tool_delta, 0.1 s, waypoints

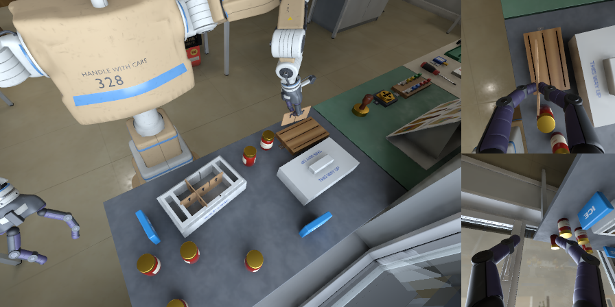R -402 567 122, 41 82 -40, 70 0 72, 60, tips 0 -39 146, 0 38 146. L 253 597 616, 32 94 13, 39 -1 -92, 0, tips 0 6 145, 0 -7 146. Base. Camera 741, 2 82 57, 100 -2 0

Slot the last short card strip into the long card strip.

R500500500499500501501t500500500i500500500 L440523460492500524501t500477485i500534477 B500500501
